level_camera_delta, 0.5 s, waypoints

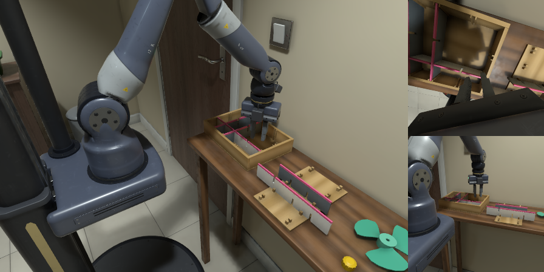R 162 493 718, 0 100 1, 90 0 -44, 24. Base. Camera 590, -2 56 83, 100 3 0

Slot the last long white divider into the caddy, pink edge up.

R533500378500428500500 B500500500
